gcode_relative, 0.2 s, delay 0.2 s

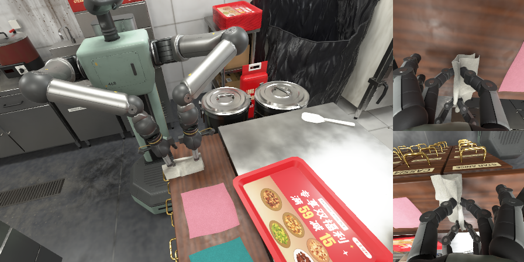R 469 148 31, 1 25 -97, -100 0 -1, 0, tips 0 -11 146, 23 78 145, 0 6 148, -23 78 145. L 468 250 30, 0 0 -100, 100 1 0, 0, tips 0 10 145, 23 -78 145, 0 -7 147, -23 -77 145. Camera 1073 215 729, -74 7 -67, 19 98 -11

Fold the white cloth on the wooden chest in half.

T1 G91 G1 X-8.4 Y-0.1 Z-6.9 A0.0 B0.0 C0.0 S0.4
T2 G91 G1 X-9.0 Y0.6 Z-6.8
